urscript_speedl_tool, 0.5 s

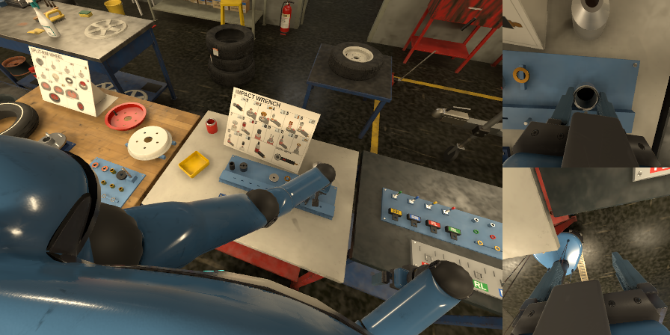R 446 748 53, 0 100 0, 94 0 -34, 94. L 286 841 439, 11 97 22, 89 0 -46, 45. Base. Camera 1733, 1 83 55, 100 -1 0

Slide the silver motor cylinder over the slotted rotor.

speedl(in_tool([0.000, 0.000, 0.000, 0.00, 0.00, 0.00]), a=5) # right
rq_move(0) # right
speedl(in_tool([0.010, -0.029, -0.118, 0.00, 0.00, 0.00]), a=5) # left
rq_move(159) # left
set_base([0.000, 0.000, 0.000])
